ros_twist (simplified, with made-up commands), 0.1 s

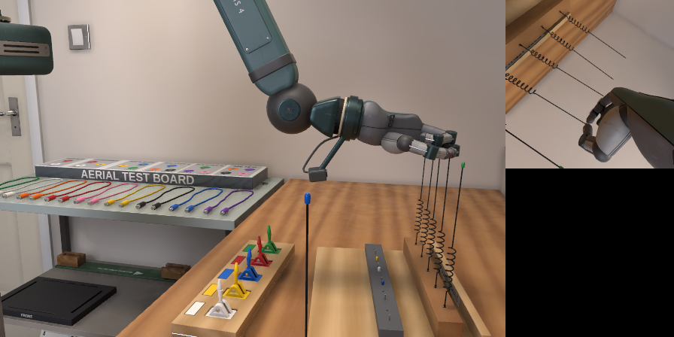R 194 -741 231, -41 -89 -21, 91 -42 0, 0, tips 18 35 106, 19 54 108, 7 43 71. Base. Camera -522 -756 342, 90 40 -19, 40 -92 -1

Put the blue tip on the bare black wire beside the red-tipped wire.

twist: {linear: {x: 0.000, y: 0.000, z: 0.000}, angular: {x: 0.00, y: 0.00, z: 0.00}}
gripper: {position: 0.004}
thumb: {thumb_x: 0.000, thumb_y: 0.000, thumb_z: 0.000}
index: {index_x: 0.000, index_y: 0.000, index_z: 0.000}
middle: {middle_x: 0.000, middle_y: 0.000, middle_z: 0.000}
cmd_vel: {linear: {x: 0.000, y: 0.000}, angular: {z: 0.00}}
